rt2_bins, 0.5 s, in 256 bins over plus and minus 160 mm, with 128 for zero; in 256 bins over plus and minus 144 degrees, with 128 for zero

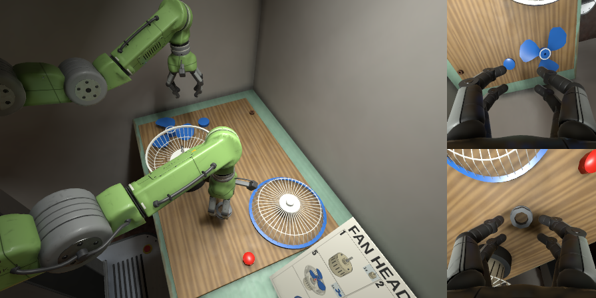R 491 -59 859, 0 0 -100, -56 -83 0, 57, tips 19 -36 146, 18 36 146, -18 37 147, -18 -37 147. L 501 333 987, 0 0 -100, -96 27 0, 50, tips 19 33 146, 18 -33 147, -18 -32 147, -18 33 147. Base. Camera 375 -378 1505, 22 60 -76, 93 -36 -1

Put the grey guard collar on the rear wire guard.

0 127 129 103 128 128 128 139 128 128 128 128 128 128 128 128 128 128 128 128 128 128 128 128 128 128 155 128 128 128 128 128 128 128 128 128 128 128 128 128 128 128
